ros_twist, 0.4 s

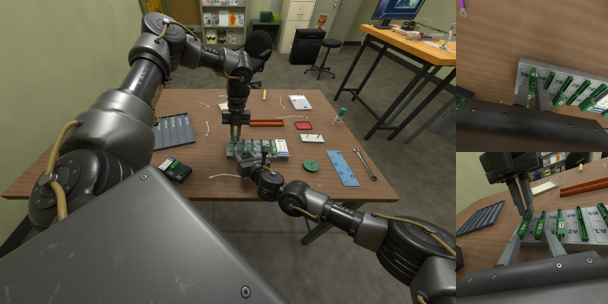R 476 311 42, 44 84 -32, 86 -49 -11, 49. L 515 386 58, -19 -16 -97, 65 -76 0, 14. Camera 104 51 552, 50 45 -74, 68 -74 0

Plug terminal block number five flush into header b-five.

right_twist: {linear: {x: 0.000, y: 0.000, z: 0.000}, angular: {x: 0.00, y: 0.00, z: 0.00}}
right_gripper: {position: 0.050}
left_twist: {linear: {x: 0.001, y: 0.001, z: -0.018}, angular: {x: -0.01, y: 0.02, z: 0.00}}
left_gripper: {position: 0.000}
